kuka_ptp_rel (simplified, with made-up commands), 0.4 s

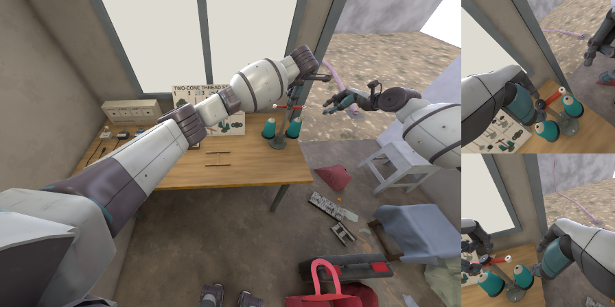R joints 66 53 -58 80 83 -38 40, 851 -299 281, 12 66 -74, 98 -17 0, 20, tips 21 30 153, 23 86 154, 8 54 93. L joints 75 6 -60 71 28 -81 50, 851 -126 288, 1 1 -100, -100 4 -1, 20, tips 22 -30 154, 22 -86 155, 9 -56 85. Torso joints 558. Base. Camera 117 15 752, 61 13 -78, 20 -98 0

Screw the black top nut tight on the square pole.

R: GRIP(20.5)
L: PTP_REL {A1 0.18, A2 -2.41, A3 0.30, A4 -2.12, A5 -4.49, A6 -5.65, A7 9.30}
L: GRIP(19.2)
L: SET_middle({middle_x -0.3, middle_y 0.6, middle_z 4.0})
